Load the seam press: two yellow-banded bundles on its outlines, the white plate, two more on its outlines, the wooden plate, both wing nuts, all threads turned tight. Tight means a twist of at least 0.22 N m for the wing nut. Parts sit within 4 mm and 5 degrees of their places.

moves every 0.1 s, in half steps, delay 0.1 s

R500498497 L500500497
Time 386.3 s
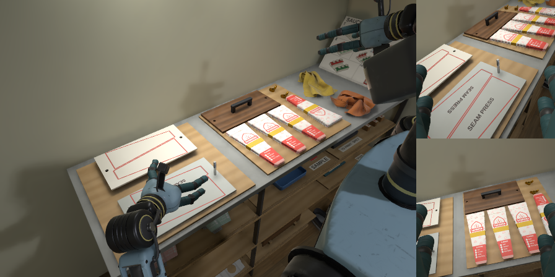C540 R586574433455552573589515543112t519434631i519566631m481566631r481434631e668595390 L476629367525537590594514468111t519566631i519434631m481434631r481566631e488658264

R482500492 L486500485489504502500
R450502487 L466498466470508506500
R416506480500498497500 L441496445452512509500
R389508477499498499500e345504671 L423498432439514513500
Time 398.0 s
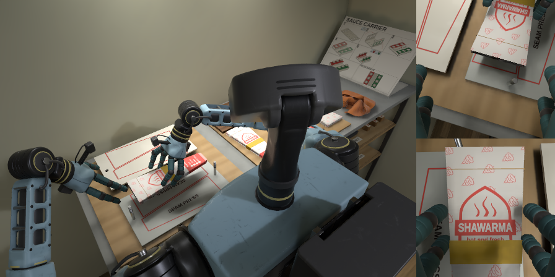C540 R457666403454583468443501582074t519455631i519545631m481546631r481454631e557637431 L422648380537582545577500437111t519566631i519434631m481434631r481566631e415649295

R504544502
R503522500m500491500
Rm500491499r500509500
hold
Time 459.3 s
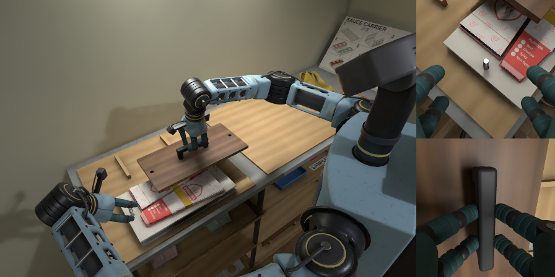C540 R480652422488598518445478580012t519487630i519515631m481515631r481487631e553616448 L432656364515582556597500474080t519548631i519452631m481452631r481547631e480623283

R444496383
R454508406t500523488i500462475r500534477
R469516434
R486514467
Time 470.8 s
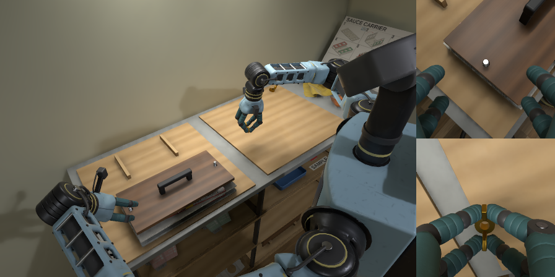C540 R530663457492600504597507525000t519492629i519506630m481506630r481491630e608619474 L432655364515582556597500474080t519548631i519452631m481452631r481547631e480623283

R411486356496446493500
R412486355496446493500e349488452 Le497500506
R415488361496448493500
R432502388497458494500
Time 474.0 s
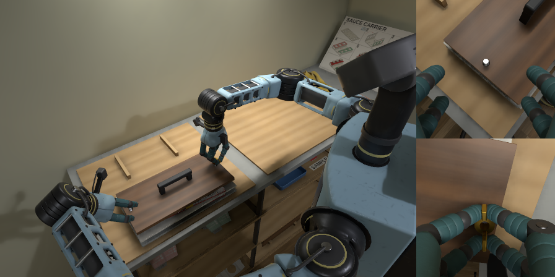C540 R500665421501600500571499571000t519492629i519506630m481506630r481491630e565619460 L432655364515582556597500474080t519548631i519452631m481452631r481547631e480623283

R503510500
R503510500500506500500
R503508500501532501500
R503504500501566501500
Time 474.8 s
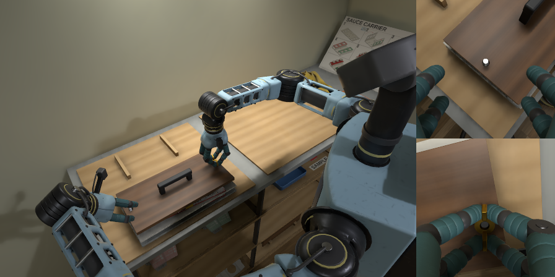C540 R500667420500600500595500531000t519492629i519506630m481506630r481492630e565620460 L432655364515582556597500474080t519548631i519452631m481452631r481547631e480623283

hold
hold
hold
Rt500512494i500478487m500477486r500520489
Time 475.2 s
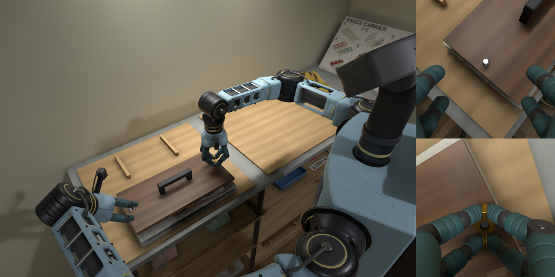C540 R500667420500600500599500514000t519491630i519507631m481507631r481491630e565620460 L432655364515582556597500474080t519548631i519452631m481452631r481547631e480623283

Rt500504498i500492496m500492496r500507497
R501500501t500499500i500501500m500501500r500499500
R503494503t500497500i500503500m500503500r500497500
R507470507500502500500t500495500i500505500m500505500r500495500
R515448522500506503500t500487501i500515500m500515500r500487501
R536450559503514506500t500487501i500514500m500514500r500487501
R560470600502522509500t500492501i500510500m500510500r500492501
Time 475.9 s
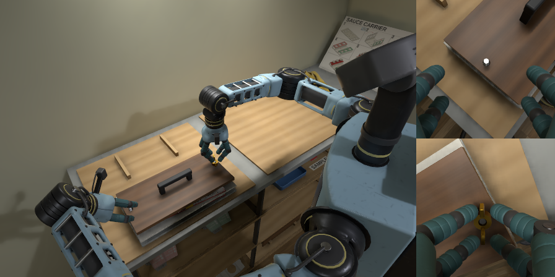C540 R501662423500600500599500512017t519482630i519516631m481516631r481483630e566619461 L432656364515582556597500474080t519548631i519452631m481452631r481547631e480623283

R577492630504528510500
R584506641505530512500
R585514642507530510500
R584516641507530510500
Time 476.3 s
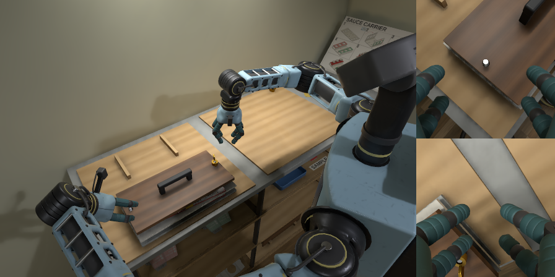C540 R513660445493600503600507496029t519477631i519522631m481522631r481478631e584618470 L432655364515582556597500474080t519548631i519452631m481452631r481547631e480623283

R584516641507532510500
R582516642507532510500
R582516642507532510500
R582516642508532512500
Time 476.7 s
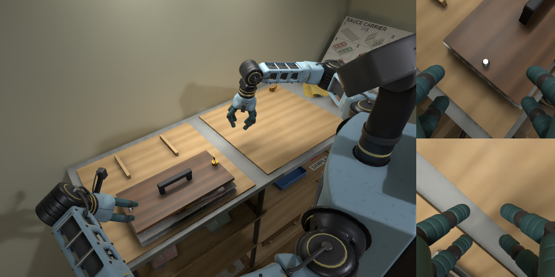C540 R527663469487599508596514477029t519477631i519522631m481522631r481478631e607620474 L432655364515582556597500474080t519548631i519452631m481452631r481547631e480623283

R582516639507532513500
R582514639507530513500
R582514639507530510500
R581514641507532510500
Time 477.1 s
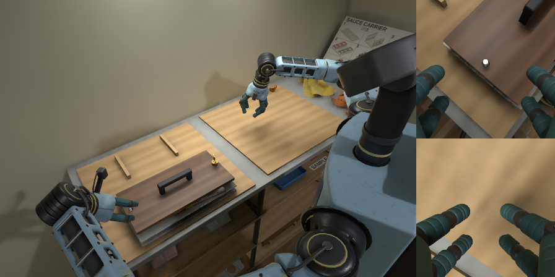C540 R541666494482597514589522460029t519477631i519522631m481522631r481478631e624620472 L432655364515582556597500474080t519548631i519452631m481452631r481547631e480623283

R581516641508532512500
R581516641508532512500
R581514641508532512500
R581514641507532513500
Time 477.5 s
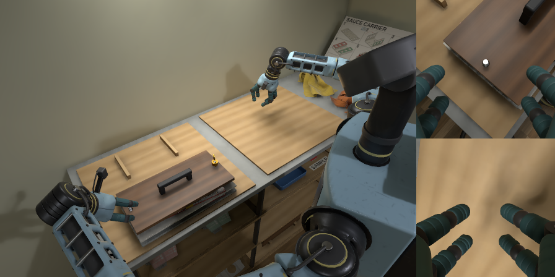C540 R555669519479595521578529445029t519477631i519522631m481522631r481478631e632619469 L432655364515582556597500474080t519548631i519452631m481452631r481547631e480623283

R579514639507532513500
R579516639508532512500
R578516638508532512500e460506515
R575518632508530512500e441510522
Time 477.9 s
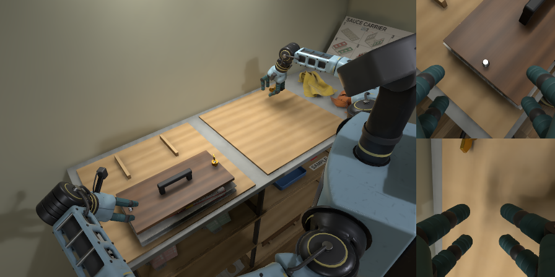C540 R569672545476593528564536432029t519477631i519522631m481522631r481478631e631620469 L432655364515582556597500474080t519548631i519452631m481452631r481547631e480623283

R562524606508524509500e437512520
R544528577505518506500e437514514 L500500497500502500500
R524522541
hold
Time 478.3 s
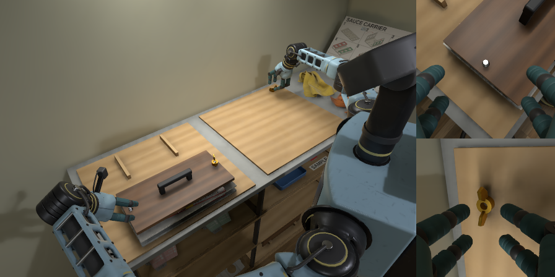C540 R579676563475591533552541425029t519477631i519522631m481522631r481478631e622622472 L432655364515582555596500473080t519548631i519452631m481452631r481547631e480623283

R500500503503502500500
L503498497
hold
hold
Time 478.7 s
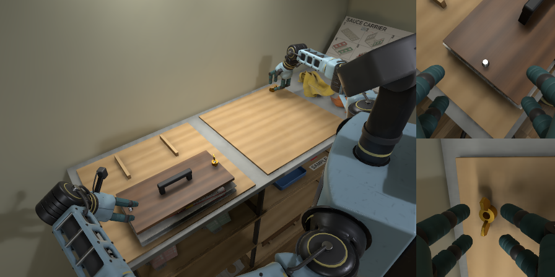C540 R580677564476591534551542425029t519477631i519522631m481522631r481478631e619622473 L432655364516582555596500473080t519548631i519452631m481452631r481547631e480623283

hold
R497498494
R496496493
hold
hold
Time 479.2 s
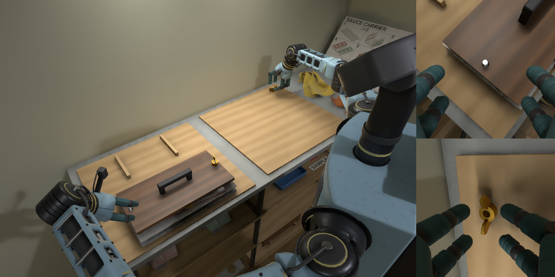C540 R579677564476591535551542425029t519477631i519522631m481522631r481478631e620622473 L432655364516582555596500473080t519548631i519452631m481452631r481547631e480623283

R500498497
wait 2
R499508501t500504500i500495500m500496500r500505500
R497520506501500499500
R495526510t500504500m500496500r500505500
R495526510t500504500i500495500m500496500r500505500
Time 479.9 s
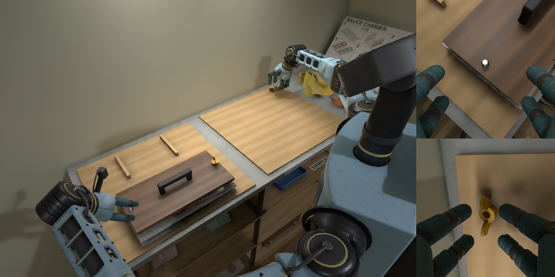C540 R579678564476591535551542425024t519480631i519520631m481520631r481480631e618623473 L432655364515582555596500473080t519548631i519452631m481452631r481547631e480623283

R494520505t500504500i500495500m500496500r500505500
R497512503t500504500m500496500r500505500
R499506501t500504500i500495500m500496500r500505500
R500502500500502500500t500504500i500495500m500496500r500505500
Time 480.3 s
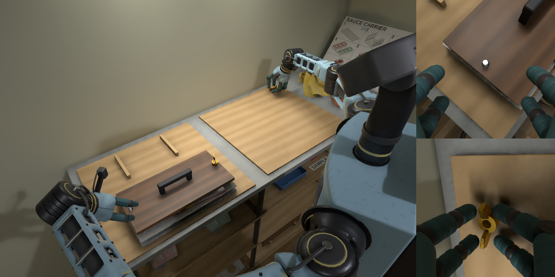C540 R578683566476591535551542425014t519484631i519514631m481516631r481486631e613624473 L432655365516582555596500473080t519548631i519452631m481452631r481547631e480623283

Rt500504500i500495500m500496500r500505500
Rt500504500i500495500m500496500r500505500
Rt500504500i500495500m500496500r500505500
Rt500501500i500498500m500499500r500502500
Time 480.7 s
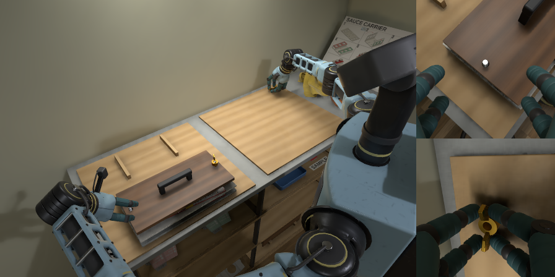C540 R578683566476591535551542425005t519488631i519510631m481512631r481491631e612625474 L432655364516582555596500473080t519548631i519452631m481452631r481547631e480623283

Rt500508497i500487494m500488495r500513494
Rt500515492i500476486m500477487r500523486
Rt500520489i500470480m500470482r500529480
Rm500472482
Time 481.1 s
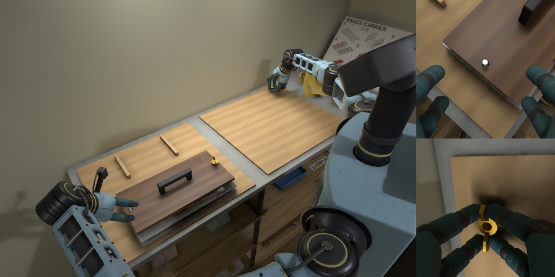C540 R578683566476591535551542425001t519491630i519508631m481510630r481493631e612625474 L432655364516582555596500473080t519548631i519452631m481452631r481547631e480623283

R502500496t500517490r500526482
Rt500516491r500526483
hold
R501500499
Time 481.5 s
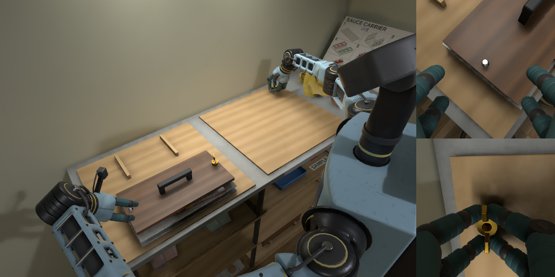C540 R578683566476591535551542425000t519492629i519507631m481510630r481495630e612625473 L432655364516582555596500473080t519548631i519452631m481452631r481547631e480623283

hold
hold
R501476499
R499452493500498500500
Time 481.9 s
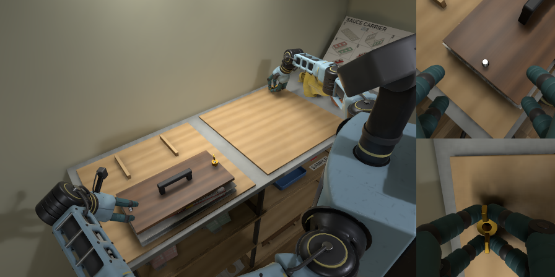C540 R578683566476591535551542425000t519492629i519507631m481510630r481495630e612625474 L432655364516582555596500473080t519548631i519452631m481452631r481547631e480623283

R484434471500490497500
R467432441500480494500
R446446403500468492500
R431462376502458490500
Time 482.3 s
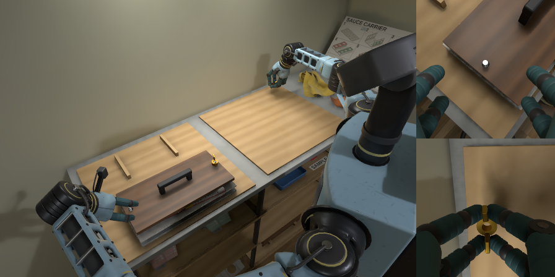C540 R575674562476591534555541428000t519492629i519507631m481510630r481495630e619621473 L432655365516582555596500473080t519548631i519452631m481452631r481547631e480623283

R421474358500450489500
R417478354499448487500
R415478352499448487500
R415478352498448489500
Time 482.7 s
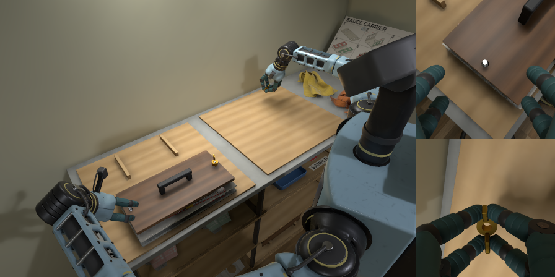C540 R563669540474592529575538446000t519492629i519507631m481510630r481495630e631619470 L432655364516582555596500473080t519548631i519452631m481452631r481547631e480623283

R415480352498448489500
R415480352496448487500t500515493i500471480m500471482r500525484
R414480354498448486500
R414478354498448486500
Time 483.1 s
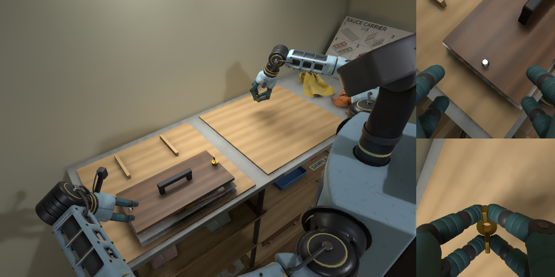C540 R548665515474594521590531471000t519492629i519507631m481510630r481495630e631619470 L432655364516582555596500473080t519548631i519452631m481452631r481547631e480623283

R414478354499448487500e436496519 Le499500501
R415478352499448487500e424494521
R415480352499448487500e412494516
R415480352499448487500e395496513
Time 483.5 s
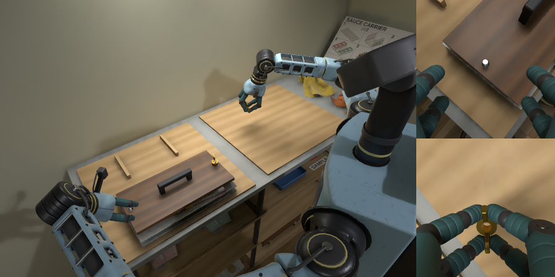C540 R533662490477596513597523500000t519492629i519507630m481510630r481495630e621618472 L432655364516582555596500473080t519548631i519452631m481452631r481547631e480623283

R414480354499448487500e385492505
R414478354499448487500
R415478355499450487500
R417478354499450487500
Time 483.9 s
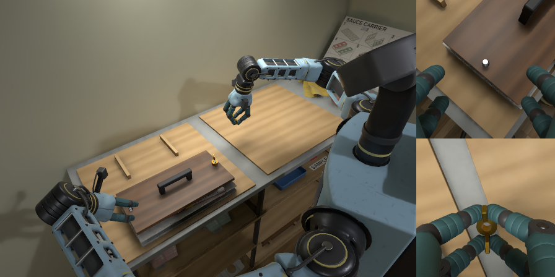C540 R518658464482598507594515530000t519492629i519507630m481510630r481495630e602617474 L432655364516582555596500473080t519548631i519452631m481452631r481547631e480623283

R417480354498450489500
R417480354498448489500
R417480354499450487500
R417480357500450489500
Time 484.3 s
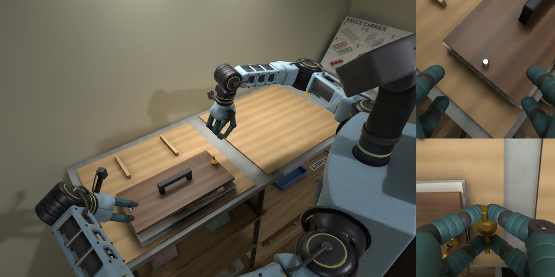C540 R503655439489599502582508557000t519492629i519507630m481510630r481495630e578615468 L432655364515582555596500473080t519548631i519452631m481452631r481547631e480623283

R417480357500450489500
R421480361499452490500
R433482380498458491500
R448486409497468494500
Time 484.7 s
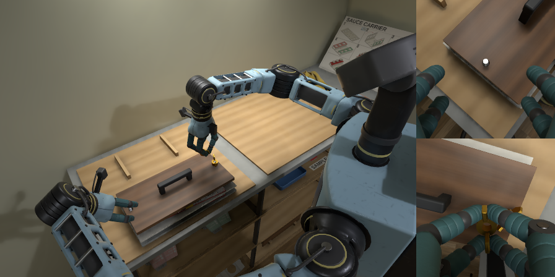C540 R488652414497600501561501579000t519492629i519507630m481510630r481495630e555612451 L432655364516582555596500473080t519548631i519452631m481452631r481547631e480622283

R471492448499480499500
R488496478
hold
hold
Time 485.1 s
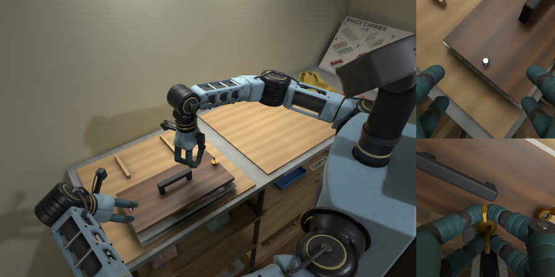C540 R481650401501600500549500587000t519492629i519507630m481510630r481495630e547610439 L432655364516582555596500473080t519548631i519452631m481452631r481547631e480622283

hold
hold
Rt500514493i500470479m500471481r500524485
R504498504
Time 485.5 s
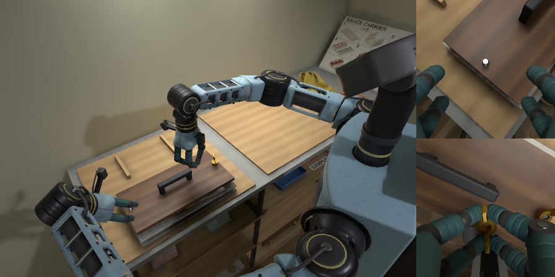C540 R481650401500600500549500587000t519492629i519507630m481510630r481495630e547610439 L432655364516582555596500473080t519548631i519452631m481452631r481547631e480623283

hold
hold
R504500502
hold
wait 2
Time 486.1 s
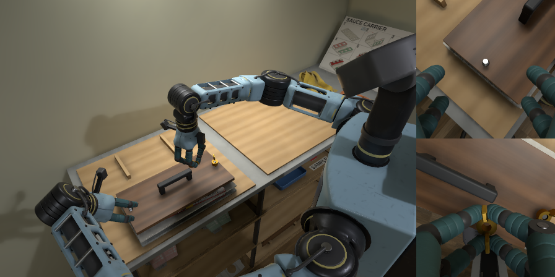C540 R481650402500600500549500587000t519492629i519507630m481509630r481495630e547610439 L432655364516582555596500473080t519548631i519452631m481452631r481547631e480623283

B501503500
B505511500
B511524500
B517536500
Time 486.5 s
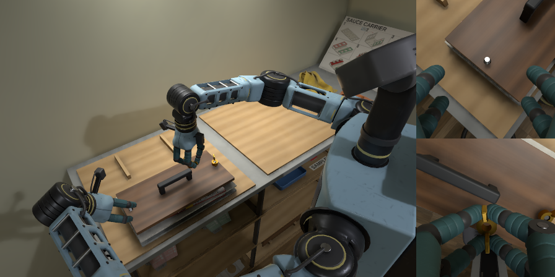C540 R480650401499600499549501587000t519492629i519507630m481509630r481495630e546610438 L430655363515582555596500473080t519548631i519452631m481452631r481547631e479623282

B521546499
R496500496501500499500 B524553499
B525556500
B525554500
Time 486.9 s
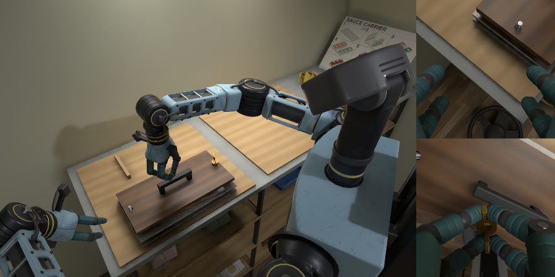C540 R460650388500600500549500587000t519492629i519507630m481509630r481495630e529610427 L411656350516582555596500473080t519548631i519452631m481452631r481547631e462623271

B522548500
B519540499
B514530500
B508517500
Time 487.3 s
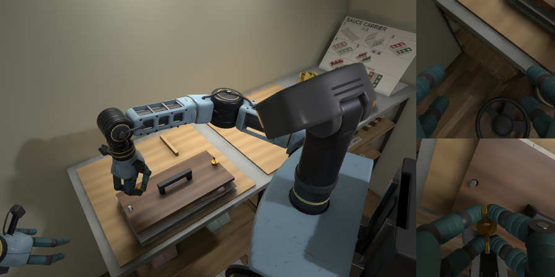C540 R442650376500600500549500587000t519492629i519507630m481509630r481495630e510610414 L393656338516582556596500473080t519548631i519452631m481452631r481547631e443622258

hold
hold
hold
Ri500470478m500470480r500524486
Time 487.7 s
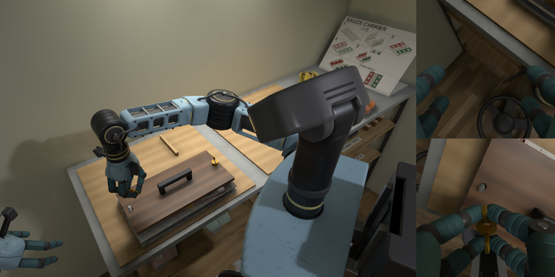C540 R441650375500600500549500587000t519492629i519507630m481509630r481495630e506610412 L392655337516582555596500473080t519548631i519452631m481452631r481547631e439622255

hold
hold
hold
hold
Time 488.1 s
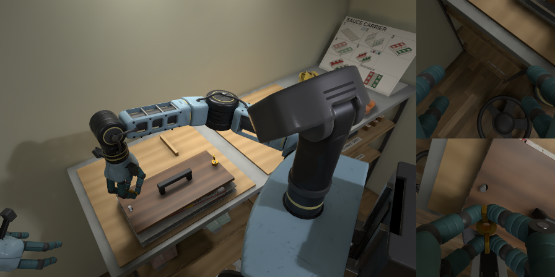C540 R440650374500600500549500587000t519492629i519507630m481509630r481494630e506610411 L391656336516582555596500473080t519548631i519452631m481452631r481547631e439623255

hold
hold
hold
R503526497
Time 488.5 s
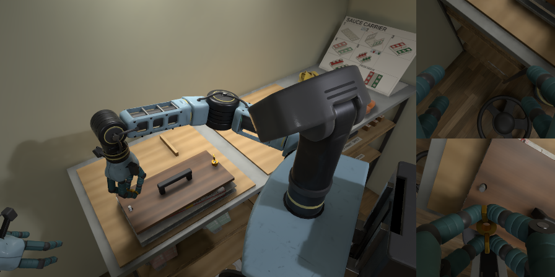C540 R440650374500600500549500587000t519492629i519507630m481509630r481494630e506610411 L391655336516582555596500473080t519548631i519452631m481452631r481547631e439622255

R503552494
R505568493
R505564493
R504544496
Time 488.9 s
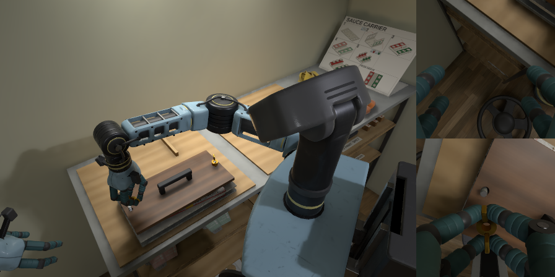C540 R440659373500600500549500587000t519492629i519507630m481509630r481494630e506613412 L391655336516582555596500473080t519548631i519452631m481452631r481547631e439623255

hold
hold
hold
hold
R490502507
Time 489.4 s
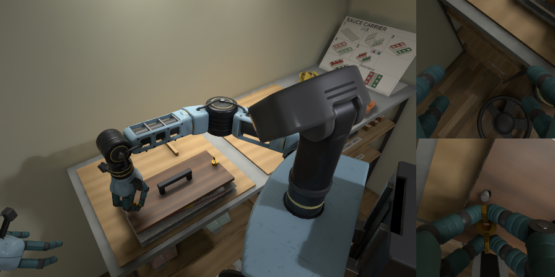C540 R440663373500600500549500587000t519492629i519507630m481509630r481494630e506616412 L391655336516582555596500473080t519548631i519452631m481452631r481547631e439622255

R478504512500502503500
R473506514
R475506515501500504500
R485504511
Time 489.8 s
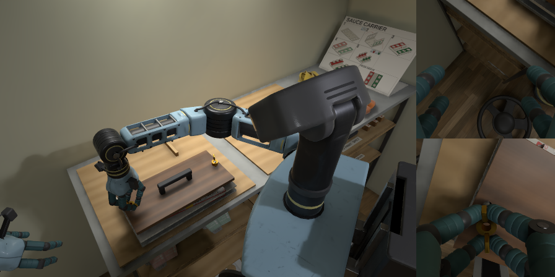C540 R437664375499600500550500587000t519492629i519507630m481509630r481494630e505616410 L391655336516582555596500473080t519548631i519452631m481452631r481547631e439623255

hold
hold
Rt500513494m500470479
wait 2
R503502500
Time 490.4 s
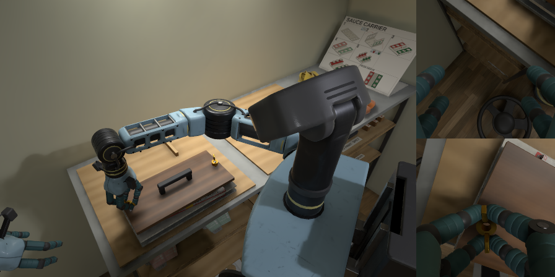C540 R435664376498600500549500587000t519492629i519507630m481509630r481494630e505616409 L391655336516582555596500473080t519548631i519452631m481452631r481547631e439622255

R503506500
R503508500
R503510500
R503510500
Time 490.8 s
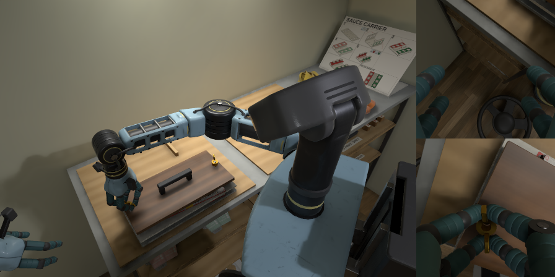C540 R435666375498600500549500587000t519492629i519507630m481509630r481494630e505617409 L391655336516582555596500473080t519548631i519452631m481452631r481547631e439623255

R503510500
R503510500
R504510502500506500500
R503508500500534500500
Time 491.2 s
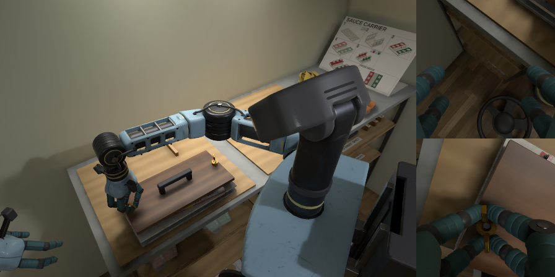C540 R435667375498600500549500587000t519492629i519507630m481509630r481494630e505617409 L391655336516582555596500473080t519548631i519452631m481452631r481547631e439623255

R503504500499566499500
R501504501499594499500
R501504501499602499500
R501504501501576499500
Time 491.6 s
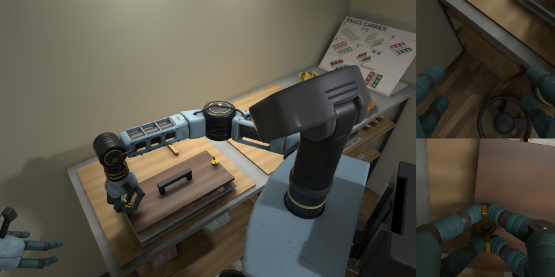C540 R435668376499600500579501561000t519492629i519507630m481509630r481494630e505618409 L391655336516582555596500473080t519548631i519452631m481452631r481547631e439623255

hold
hold
hold
hold
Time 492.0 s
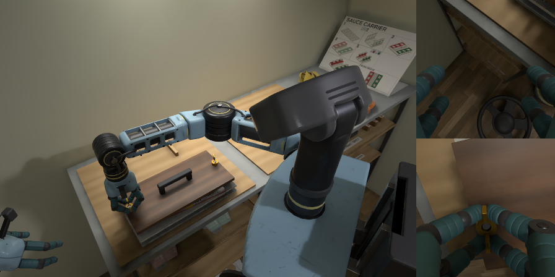C540 R435668376499600501592500540000t519492629i519507630m481509630r481494630e504618409 L391655336516582555596500473080t519548631i519452631m481452631r481547631e439623255

Rt500510496i500476484m500476485r500518490
R501502499t500503499i500491496m500491496r500506497
Rt500499500i500501500m500501500r500499500
R503496500t500497500i500503500m500503500r500497500 L505498506
R506472503t500495500i500505500m500504500r500495500 L523496522501506504500
R514446509501494501500t500481501i500519500m500517500r500478500 L546496547502512509500
R544432533508472509500t500470501i500531500m500529500r500468501 L573494577504520513500
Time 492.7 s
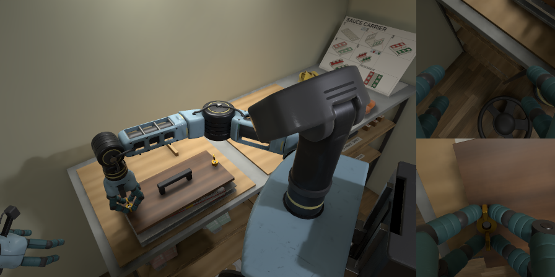C540 R435666376499600501592500540007t519488630i519511631m481513630r481491630e504617409 L393655338516582555596501471080t519548631i519452631m481452631r481547631e439623255

R578438561515448516500t500467501i500535500m500533500r500464501 L592492600505526514500
R606456585522430521500i500525500m500524500 L606492615505530514500
R619474597525422521500 L610492619505532517500
R622486600527418521500 L609492618505532517500
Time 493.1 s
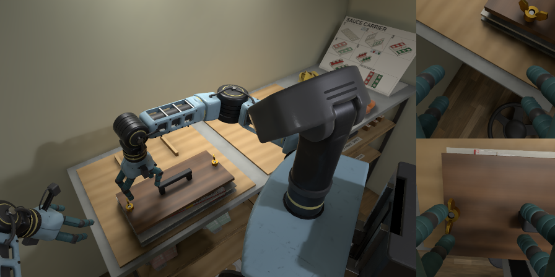C540 R447656387488599509575503566074t519454631i519544631m481545631r481456632e514612422 L408654356517582555590510457080t519548631i519452631m481452631r481547631e438623260

R623492598527416521500 L607492616508532517500e490496572
R623494598527416521500 L606492615508532517500
R625494600527418521500 L603494612506530516500
R625494600526418522500 L584504591504524513500
